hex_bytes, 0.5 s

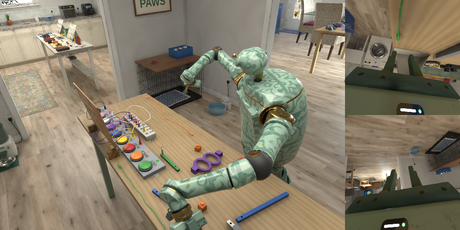R 134 686 1528, 34 71 62, -88 1 48, 33. L 46 755 408, 40 70 -59, 84 -2 54, 33. Base. Camera 836, -3 50 86, 100 6 0

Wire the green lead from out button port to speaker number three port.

76F81A8C7877812876B407E97189927937F5797B40800800800
